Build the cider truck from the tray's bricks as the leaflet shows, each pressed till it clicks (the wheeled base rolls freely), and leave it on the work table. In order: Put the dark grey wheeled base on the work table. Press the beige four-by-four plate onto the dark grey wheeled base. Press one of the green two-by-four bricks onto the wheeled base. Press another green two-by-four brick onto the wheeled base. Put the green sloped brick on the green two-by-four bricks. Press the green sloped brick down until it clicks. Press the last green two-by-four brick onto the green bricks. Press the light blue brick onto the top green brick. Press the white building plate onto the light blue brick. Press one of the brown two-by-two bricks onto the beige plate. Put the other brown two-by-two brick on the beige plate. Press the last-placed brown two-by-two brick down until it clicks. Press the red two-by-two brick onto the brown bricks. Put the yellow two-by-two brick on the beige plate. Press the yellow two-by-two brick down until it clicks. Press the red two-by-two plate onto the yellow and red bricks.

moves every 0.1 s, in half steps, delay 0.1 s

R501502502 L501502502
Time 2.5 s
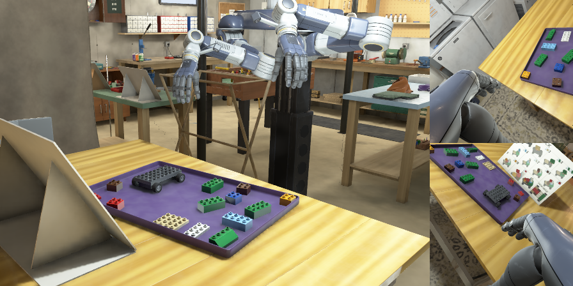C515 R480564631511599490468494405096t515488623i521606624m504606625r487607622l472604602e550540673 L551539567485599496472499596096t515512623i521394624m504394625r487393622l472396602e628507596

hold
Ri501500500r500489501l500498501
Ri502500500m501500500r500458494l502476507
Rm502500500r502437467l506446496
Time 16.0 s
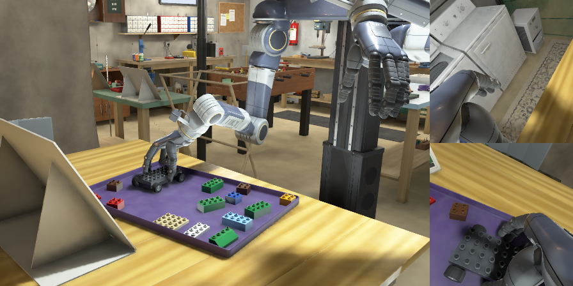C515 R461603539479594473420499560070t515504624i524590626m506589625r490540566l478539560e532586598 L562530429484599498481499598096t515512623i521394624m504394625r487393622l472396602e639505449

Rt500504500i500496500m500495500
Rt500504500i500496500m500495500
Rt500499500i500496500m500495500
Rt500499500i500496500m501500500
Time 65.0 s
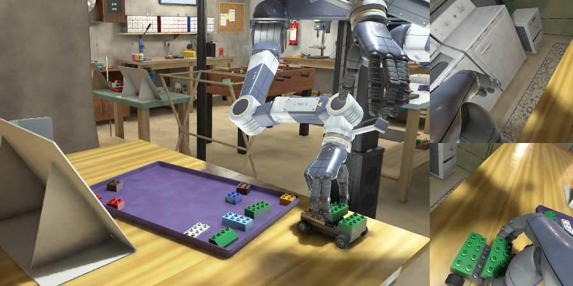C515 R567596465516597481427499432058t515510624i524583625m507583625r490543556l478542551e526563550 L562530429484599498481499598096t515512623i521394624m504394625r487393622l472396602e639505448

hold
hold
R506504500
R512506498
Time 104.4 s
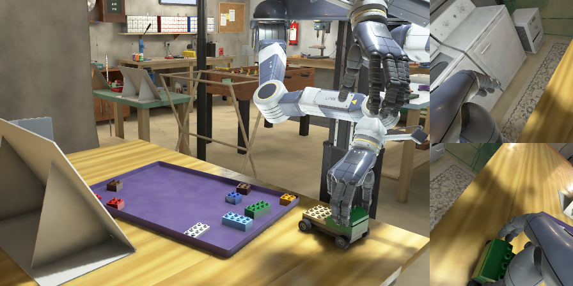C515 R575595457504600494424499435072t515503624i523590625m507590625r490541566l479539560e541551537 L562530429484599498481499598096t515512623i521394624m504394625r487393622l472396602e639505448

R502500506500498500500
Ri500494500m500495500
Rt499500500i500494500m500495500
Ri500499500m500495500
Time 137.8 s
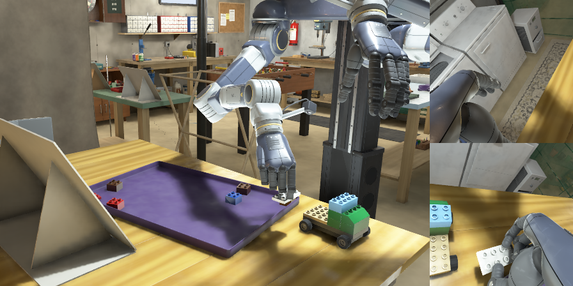C515 R544587463512599502506501400015t517526607i517567608m506545563r489543556l478541551e502556556 L562530429484599498481499598096t515512623i521394624m504394625r487393622l472396602e639505449

R585474502500508500500i501494498m500501499
R584476501500508500500t500505498e532476456
R578482502500508500500t500503499i501496499m500500501r500500501e533476458
R562498503500506500500m500499502l501500501
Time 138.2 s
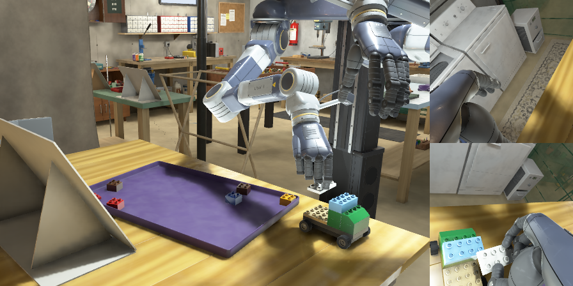C515 R563581463512599501499501400016t517526607i517567608m506545563r489543556l478541551e510552547 L562530429484599498481499598096t515512623i521394624m504394625r487393622l472396602e639505448

R543516503500504500500m500499503r500499502l501500502
R522526503i500496498r500499502
R509526503m500500502l501499502
R501516504
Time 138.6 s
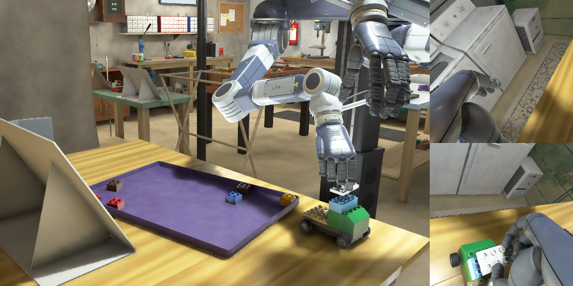C515 R571584463512599501497501400015t517526607i517567608m506544566r490542558l478541553e514554546 L562530429484599498481499598096t515512623i521394624m504394625r487393622l472396602e639505448

hold
hold
hold
R502506506496500499500
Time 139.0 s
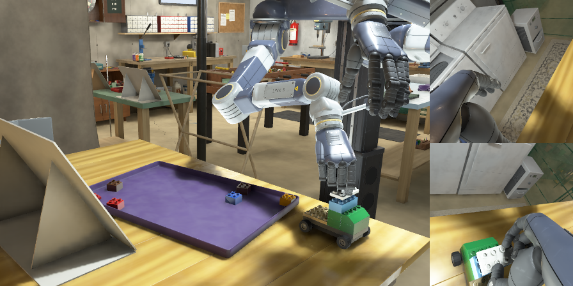C515 R571585463512599501497501400015t517525607i517567608m506544567r490542559l479540554e514554546 L562530429484599498481499598096t515512623i521394624m504394625r487393622l472396602e639505448

R500510506
R500508506496502499500
R501504504
R501506504
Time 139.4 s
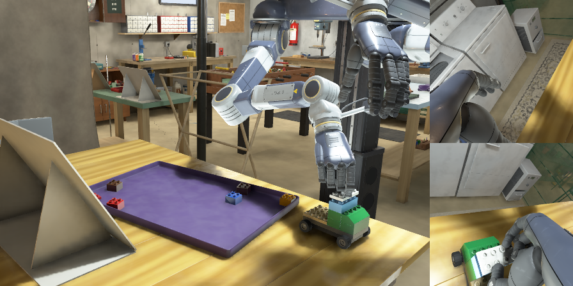C515 R571587464513599498496498400015t517525607i517567608m506544567r490542559l479540554e513556548 L562530429484599498481499598096t515512623i521394624m504394625r487393622l472396602e639505448

R501508502
R501508502
R501508504
R499508504
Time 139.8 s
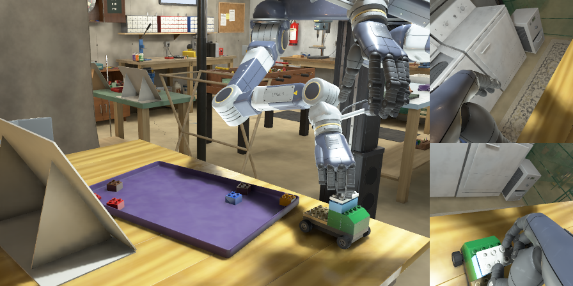C515 R571588463513599497496498400015t517526607i517568608m506544567r490542559l479540554e513556548 L562530429484599498481499598096t515512623i521394624m504394625r487393622l472396602e639505448

R499508504
Rt500504499i501495498m500500499l500501499
Ri501494498m500500498r500501498
Rt500506499i501493498m500500497l500501498
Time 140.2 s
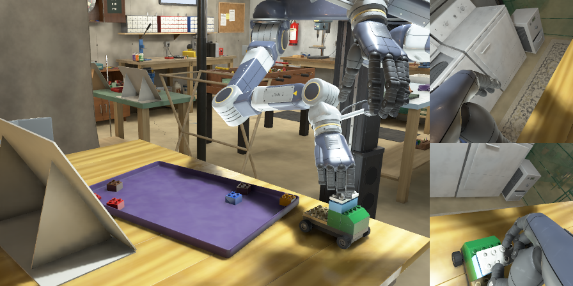C515 R571588463513599497496498400015t517526606i517568608m506544566r490542558l478541553e513556549 L562530429484599498481499598096t515512623i521394624m504394625r487393622l472396602e639505448

R499502504t500506498i501493497r500501498
R499498504
R501496504r500501499
Rt500504499i501495498m500501499
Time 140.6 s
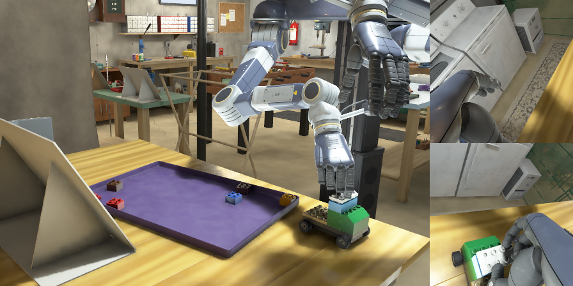C515 R571587464512599498496498400015t517526607i517567608m506544563r490543557l478541551e513556548 L562530429484599498481499598096t515512623i521394624m504394625r487393622l472396602e639505448

Rt500503499i501496499m500500501
Rm500500502r500499501l501500501
Rm500499503r500499502l501499502
R499502503502498499500
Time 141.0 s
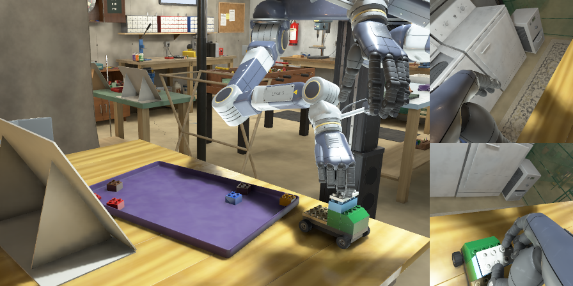C515 R571587464512599498496498400015t517526607i518567608m506544565r490542558l479541552e513556548 L562530429484599498481499598096t515512623i521394624m504394625r487393622l472396602e639505448

hold
R499500503501498497500
R499502504
R499504504500500500500
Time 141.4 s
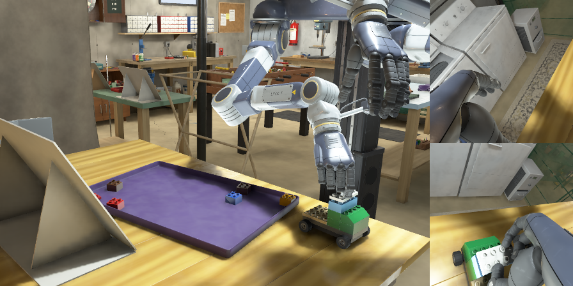C515 R571587464514599499497500400015t517526607i518567608m506544566r490542559l479540553e513556548 L562530429484599498481499598096t515512623i521394624m504394625r487393622l472396602e639505448

R501506504
R501506504
R501508504
hold
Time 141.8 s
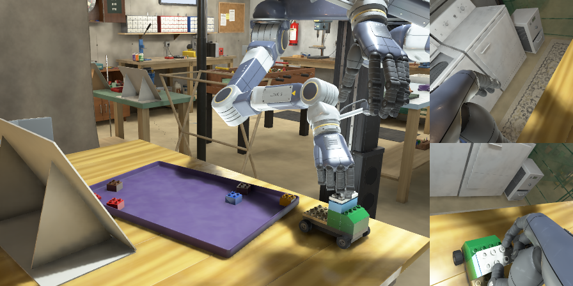C515 R571588464514599499497499400015t517526607i518567608m506544566r490542559l479540553e513556549 L562530429484599498481499598096t515512623i521394624m504394625r487393622l472396602e639505448

Ri500496498
Rt500504499i500495498
Ri501494498m500501499r500500499l500501499
Rt501505499m500501498r500501498
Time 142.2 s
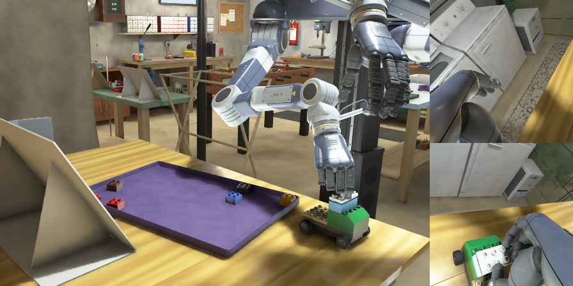C515 R571588464514599499497499400015t517526607i517567607m506544566r490542558l479541553e513556549 L562530429484599498481499598096t515512623i521394624m504394625r487393622l472396602e639505448

Rt501506498i501493497l500501498
R501514504503500501500m500500498
R501524502504500501500r500500499
R499532503509500501500i501493498
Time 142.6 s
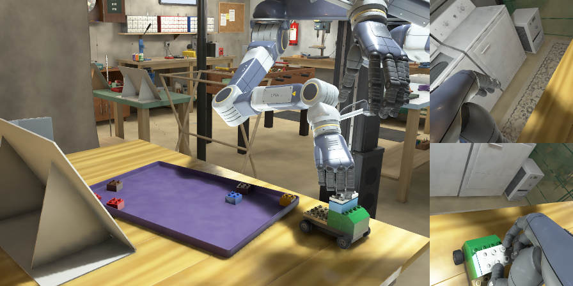C515 R571588463514599500498500400016t517526606i517568606m506545563r490543557l478542551e514556548 L562530429484599498481499598096t515512623i521394624m504394625r487393622l472396602e639505448

R499538504511500501500
R499536504511500501500
R497534505511500501500
R496534508505502503500
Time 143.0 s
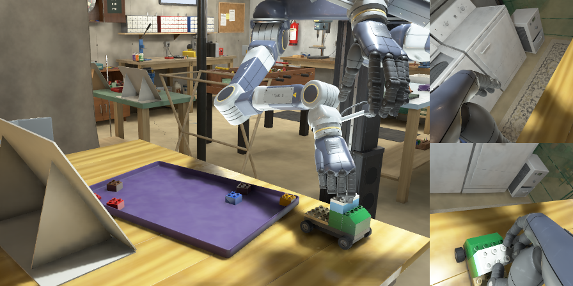C515 R571590463514599504499505400016t518525605i518568605m506545563r490543556l478542551e515555547 L562530429484599498481499598096t515512623i521394624m504394625r487393622l472396602e639505448

R496532508499502503500e494506508
R497520509496502501500e490504507
R497506509496502501500
R498504507496500501500
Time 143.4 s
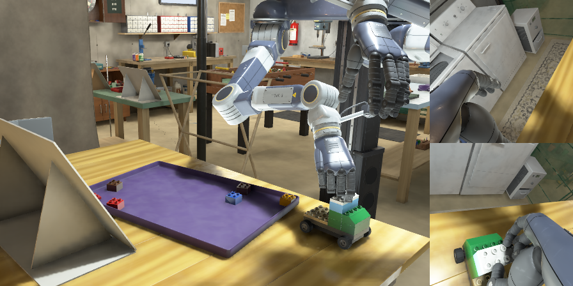C515 R571589464513599500498501400016t517525606i517568606m506545563r490543556l478542551e513556548 L562530429484599498481499598096t515512623i521394624m504394625r487393622l472396602e639505448

R499504504
hold
hold
hold
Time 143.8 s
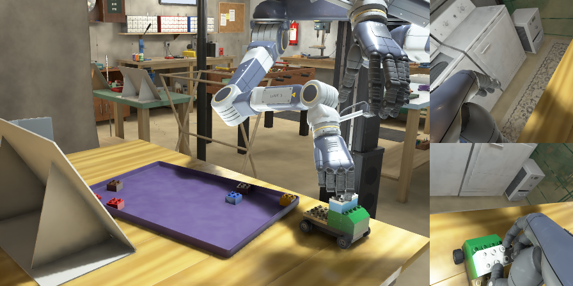C515 R571589464513599499498500400016t518525606i517567607m506545563r490543556l478542551e513556548 L562530429484599498481499598096t515512623i521394624m504394625r487393622l472396602e639505448

hold
hold
R501504504i501494498
R501502504t500503499i500497499
R501500504t500499500i500501500
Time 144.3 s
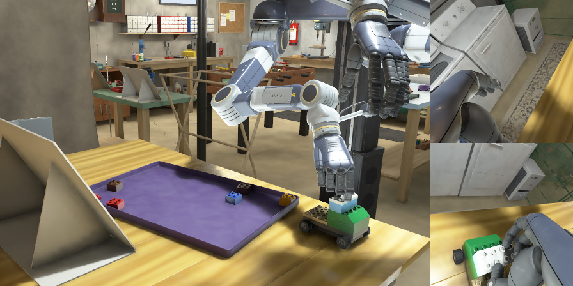C515 R571589464513599500498500400016t517525607i517567607m506545563r490543556l478542551e513556548 L562530429484599498481499598096t515512623i521394624m504394625r487393622l472396602e639505448

R501496504t500498500i500502500
R501480504t500497500
R499466503500502500500i500502500m500499503r500499502l500499501
R491466505500504500500m500499507r500497504l501497503
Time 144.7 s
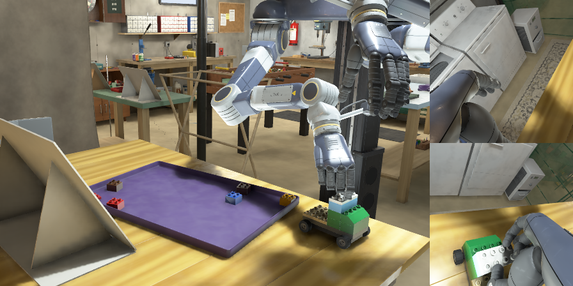C515 R571586464513599500498500400019t517523606i517569607m506545563r490543556l478542551e512554547 L562530429484599498481499598096t515512623i521394624m504394625r487393622l472396602e639505448

R481476512500508500500m500498507r500498506l501498505
R459492522499516498500t499500500m500500506r500499504l500499503
R438504530499524496500m500500504l500500502
R422510539499530496500i500501501m500501503r500500502l500500502e466522544
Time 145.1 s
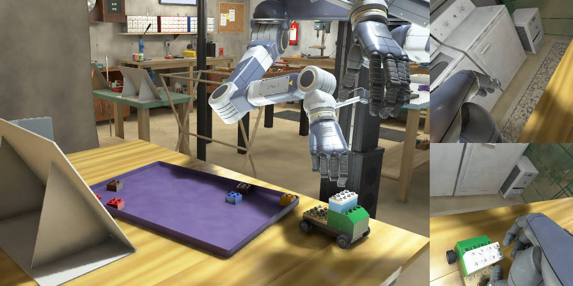C515 R564582466514599498488500401019t517523606i517570607m506543571r490540562l478539556e508557552 L562530429484599498481499598096t515512623i521394624m504394625r487393622l472396602e639505448

R413512542499534496500m500500502e466522551
R409514544499534496500r500500502e471524555
R409514544499534498500r500500502l500500502
R409514544499536498500r500500502
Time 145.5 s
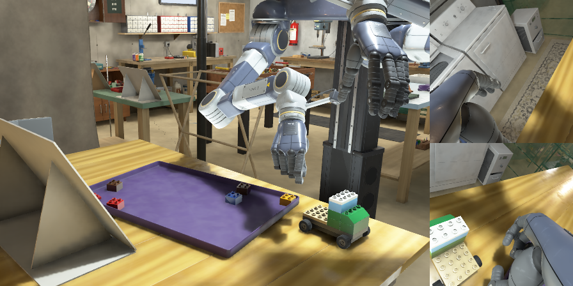C515 R545584475516598493464499407019t517523606i517571608m506543574r490540564l478539557e502564566 L562530429484599498481499598096t515512623i521394624m504394625r487393622l472396602e639505448

R411512543499536498500
R411512543499536496500l501500501
R409512544499536496500e492518553
R410514546497534499500e493514551
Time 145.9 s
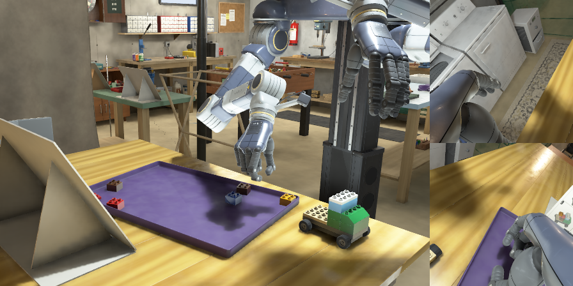C515 R524586484516598487439500420019t517523606i517571608m506543574r490540566l479539559e501570579 L562530429484599498481499598096t515512623i521394624m504394625r487393622l472396602e639505449

R411514545497534499500e499514549
R411512543497536499500
R411512543497536499500
R409512544497536499500
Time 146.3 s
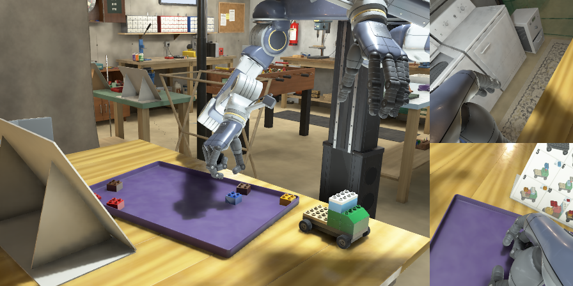C515 R504588493514597481420499440019t517523606i517571608m506543574r490540566l479539559e503574590 L562530429484599498481499598096t515512623i521394624m504394625r487393622l472396602e639505449

R409512544497536499500e503506530
R411512545497536499500e500504527
R411512545496536499500e501504523
R411512543496534501500e500502519
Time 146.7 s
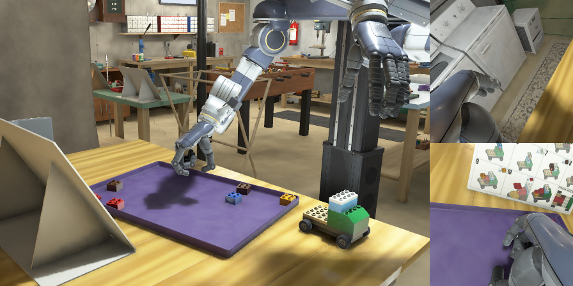C515 R484591502509596475407500464019t517523606i517571608m506543574r490540566l479539559e505576598 L562530429484599498481499598096t515512623i521394624m504394625r487393622l472396602e639505449

R411512543496534501500e498498513
R411512543496536501500e495496510
R411512543496536499500
R411512543496536501500
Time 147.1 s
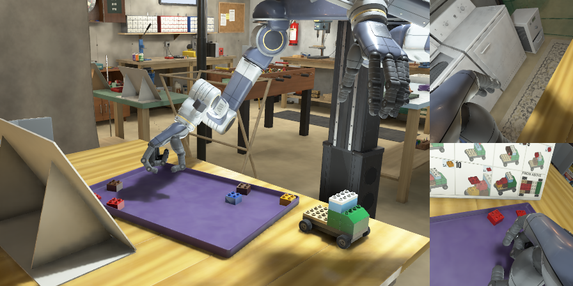C515 R464593511502596471401499490019t517523606i517571608m506543574r490540566l479539559e505576601 L562530429484599498481499598096t515512623i521394624m504394625r487393622l472396602e639505449

R413512542496536501500
R415512542496536501500
R417512541496534501500e476484497
R426512536497530503500e474482498
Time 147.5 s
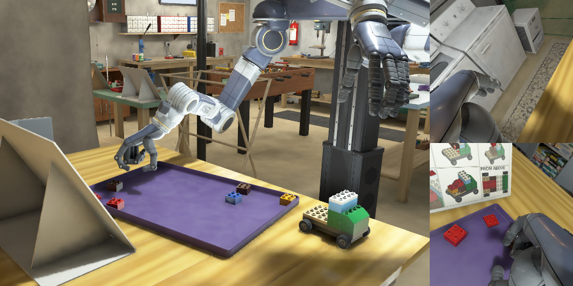C515 R444596520494595469402499517019t517523606i517571608m506543574r490540566l479539559e502574600 L562530429484599498481499598096t515512623i521394624m504394625r487393622l472396602e639505449

R436512531497526503500
R457518522499518503500
R475522514498510501500
R490514507
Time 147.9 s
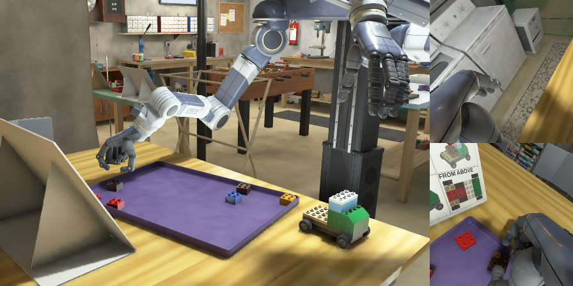C515 R431599525487594469406499533019t517523606i517571608m506543574r490540566l479539559e500573600 L562530429484599498481499598096t515512623i521394624m504394625r487393622l472396602e639505449

R499506504500502500500
hold
hold
Rt501504500i500496500
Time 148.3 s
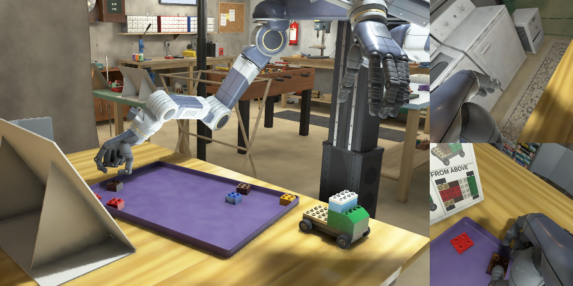C515 R430600526487594469406499535019t517523606i517571608m506543574r490540566l479539559e500573600 L562530429484599498481499598096t515512623i521394624m504394625r487393622l472396602e639505449

Rt500503499i500497499
Rt501508498i501493497m500500498r500500498l500500498
Rt500501500i500499500m500500501r500500501l499500500
Rt500503499i500495499m500500499r500500499l500500499
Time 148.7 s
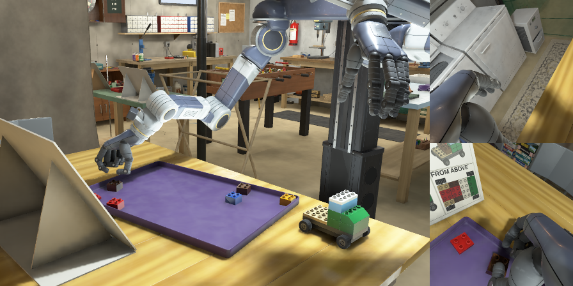C515 R430600525487594469406499535011t517529605i518565606m506543573r490540565l479539558e500573600 L562530429484599498481499598096t515512623i521394624m504394625r487393622l472396602e639505449

Rt500499501i500501501m500500501r500500501l500500501
R501504502t500501500i500497500
R499514503501500502500t500499501i499502501
R501524502501498502500i500502501
R501528502
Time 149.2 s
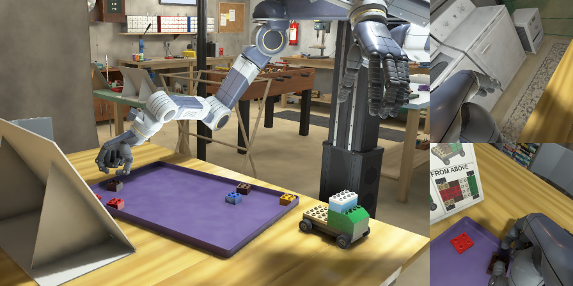C515 R430602525486594469406498535011t517528606i517565607m506543574r490540566l479539559e501574600 L562530429484599498481499598096t515512623i521394624m504394625r487393622l472396602e639505449

R501526502i500501500
R501522502
R501518502
R501510502
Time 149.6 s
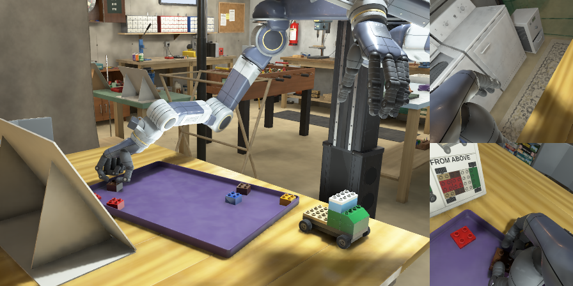C515 R430607525487594469406498534012t517528606i517567608m506543574r490540566l479539559e502574600 L562530429484599498481499598096t515512623i521394624m504394625r487393622l472396602e639505449

hold
Rt500499501
hold
Rt500503501i500496500
Rt500504501i500495500
Rt500499500
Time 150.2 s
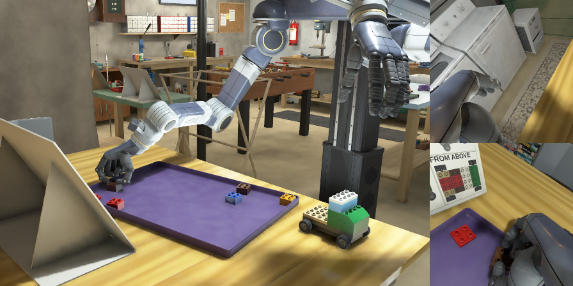C515 R430607525487594469406498534010t517529606i517565608m506543574r490540566l479539559e502574600 L562530429484599498481499598096t515512623i521394624m504394625r487393622l472396602e639505449

Rt500500499i500499499
Rt501503499i501496498m500500498r500500498l500500499
Rt500504499m500500497r500500497l501500497
R501502502t500504499m500500497
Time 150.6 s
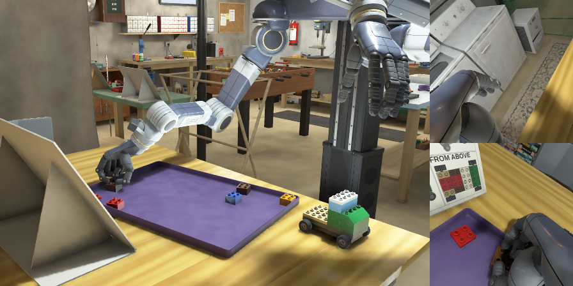C515 R430607525486594469406498534010t518529606i518564608m506543572r490540564l479539558e502574600 L562530429484599498481499598096t515512623i521394624m504394625r487393622l472396602e639505449

R501490502t500504499m500500497r500500497
R503476501t500505498i500495498m500500497r500500497l500501498
R508466499m500500497l500500498
R518468496500496500500t500503499i500497499m500500497r500500497l500501498
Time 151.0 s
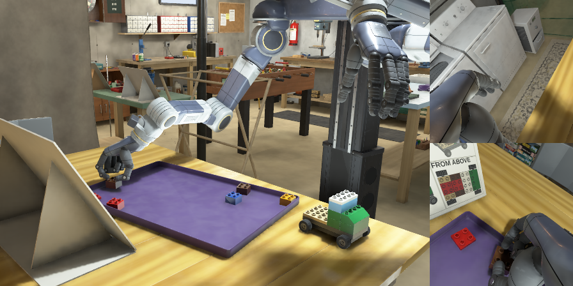C515 R431603525487594469406498534010t517529606i518564608m506543568r490540561l479540555e501574599 L562530429484599498481499598096t515512623i521394624m504394625r487393622l472396602e639505449

R538478486500490500500m500501498r500501498e499500503
R558490477500486500500l500501499e508506504
R571496471500484500500e515510501
R578498469500482500500e518510498
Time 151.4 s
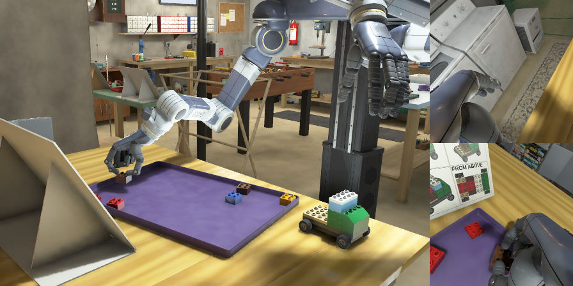C515 R442599520489594468403498525010t517529607i518564608m506544566r490541559l479540554e504576600 L562530429484599498481499598096t515512623i521394624m504394625r487393622l472396602e639505449

R580498468500480500500e516510497
R580496466500480500500e513508496
R580496466500480500500e512506492
R580496468500482500500e510504491
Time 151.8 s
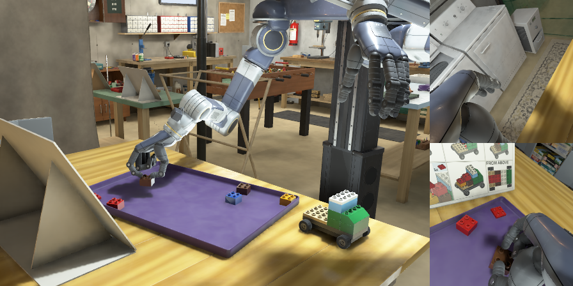C515 R460598512494594467401497510010t517529607i518564608m506544566r490541559l479540554e508578599 L562530429484599498481499598096t515512623i521394624m504394625r487393622l472396602e639505449

R580498468499482498500e507504489
R580498468499480498500e504502486
R580496468500480500500e501500485
R580496468500480500500e498498480
